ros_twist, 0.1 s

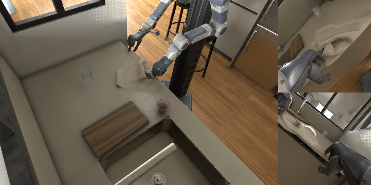R 351 -133 950, 55 13 -82, 80 19 57, 28, tips 15 17 124, 15 77 126, 6 43 74, -10 40 66, -22 39 60. L 351 169 973, -8 2 -100, -98 18 8, 28, tips 15 -17 125, 15 -76 125, 6 -43 75, -10 -40 66, -22 -39 59. Camera 911 728 1795, -36 -49 -79, -82 57 2

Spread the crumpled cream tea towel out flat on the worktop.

right_twist: {linear: {x: 0.000, y: 0.000, z: 0.000}, angular: {x: 0.00, y: 0.00, z: 0.00}}
right_gripper: {position: 0.027}
right_thumb: {thumb_x: 0.000, thumb_y: 0.000, thumb_z: 0.000}
right_index: {index_x: 0.000, index_y: 0.000, index_z: 0.000}
right_middle: {middle_x: 0.000, middle_y: 0.000, middle_z: 0.000}
right_ring: {ring_x: 0.000, ring_y: 0.000, ring_z: 0.000}
right_little: {little_x: 0.000, little_y: 0.000, little_z: 0.000}
left_twist: {linear: {x: 0.005, y: -0.015, z: 0.000}, angular: {x: -0.02, y: -0.51, z: 0.09}}
left_gripper: {position: 0.028}
left_thumb: {thumb_x: 0.000, thumb_y: 0.000, thumb_z: 0.000}
left_index: {index_x: 0.000, index_y: 0.000, index_z: 0.000}
left_middle: {middle_x: 0.000, middle_y: 0.000, middle_z: 0.000}
left_ring: {ring_x: 0.000, ring_y: 0.000, ring_z: 0.000}
left_little: {little_x: 0.000, little_y: 0.000, little_z: 0.000}
